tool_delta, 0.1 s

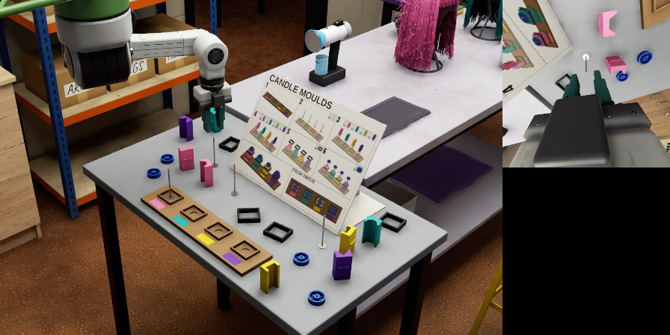R -103 949 1687, 0 100 0, -89 0 -46, 30. Base. Camera 1944, 0 54 84, 100 0 0

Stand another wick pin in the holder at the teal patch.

R500500508 B500500500
